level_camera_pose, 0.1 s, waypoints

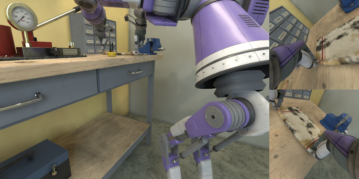R 11 10 922, -12 99 -9, 11 11 99, 0, tips 14 38 123, 17 55 124, 6 45 63, -10 43 56. L -234 10 1066, -21 97 11, -6 10 -99, 0, tips 15 -37 125, 16 -52 126, 6 -45 63, -10 -43 55. Camera 939, 0 27 96, 100 -1 0
R503503481488599491511511599000t500500500i500500500m500500500r500500500 L442502516479597511494510401000t500500500i500500500m500500500r500500500

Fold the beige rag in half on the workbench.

R503502481489599491511510599002t501491500i499510500m500499507r500498507 L442502517t500507498i499490499m500502507r500503506
